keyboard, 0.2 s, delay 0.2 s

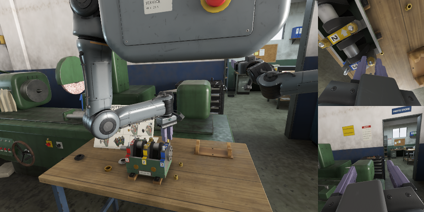R 413 38 855, 12 -19 97, 99 -10 -14, 80. L 21 396 776, -1 100 0, 80 1 60, 25. Base. Camera 1370, -1 28 96, 100 5 0

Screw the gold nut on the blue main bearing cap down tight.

L> f1 q1
